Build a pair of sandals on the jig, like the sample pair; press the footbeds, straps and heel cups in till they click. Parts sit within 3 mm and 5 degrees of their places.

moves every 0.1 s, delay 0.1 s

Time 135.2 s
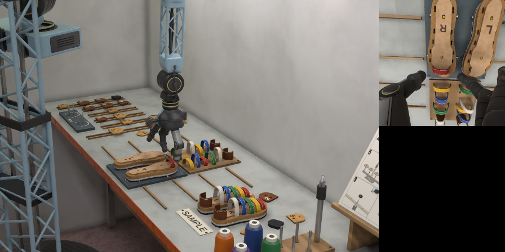C521 R486733777500600500453500588075t500450676i530624657m500548678r470625656e479548780

R501500502
R508498514
R517495527
R524493539
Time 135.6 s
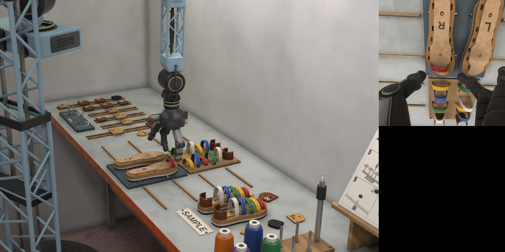C521 R488733781500600500453500589075t500450676i530624657m500548678r470625656e479548781

R526492543
R528492545500499500500
R528492544
R529493544
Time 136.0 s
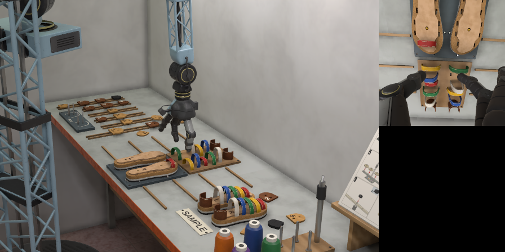C521 R498730798500600500453500588075t500450676i530624657m500548678r470625656e479546792

R528494545
R526499543
R524505540
R517516527
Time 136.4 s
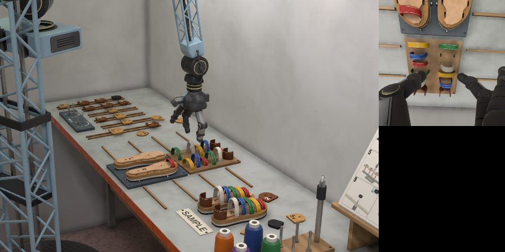C521 R509728816500600500453500588075t500450676i530624657m500548678r470625656e479546802

R510525516
R503535506
R501539502
R500535499
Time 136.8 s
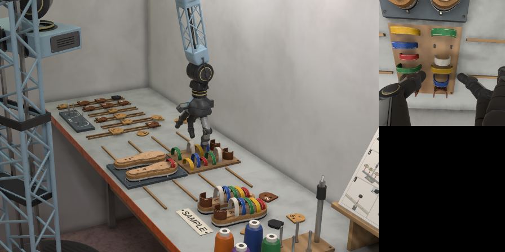C521 R513741822499600500453500588075t500450676i530624657m500548678r470625656e483560808

R500525499
R500513499
R500505500
hold
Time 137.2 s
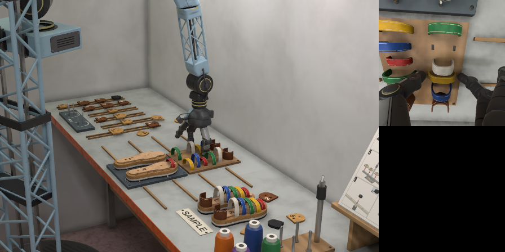C521 R513748822500600500453500588075t500450676i530624657m500548678r470625656e485566809

hold
R499499500t500504500m500497500
R499497500t500505500m500495500
Rt500505500m500495500
R500498501t500505500m500495500
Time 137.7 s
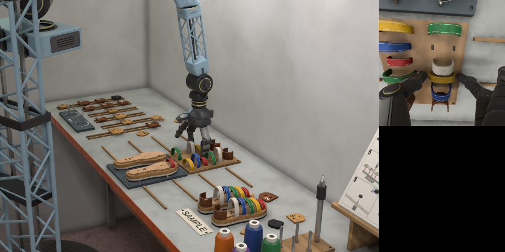C521 R513747822500600500453500588069t500453676i530624657m500545678r470625656e485566809

Rt500505500m500495500
R500499500t500505500m500495500
Rt500502499
Rt500508499i500495504m500487498r500495505
Rt500514497i500493506m500478495r500493506
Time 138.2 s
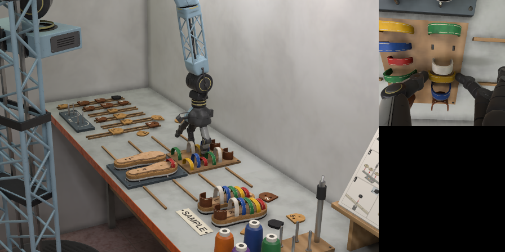C521 R513747822500600500453500588062t500457676i530624657m500542678r470625656e485565809

R500499500t500516497i500492506m500476494r500493506
R500494500t500518496i500492506m500475493r500492506
R500488500i500492506m500475494r500492506
R500479500i500492505r500492506
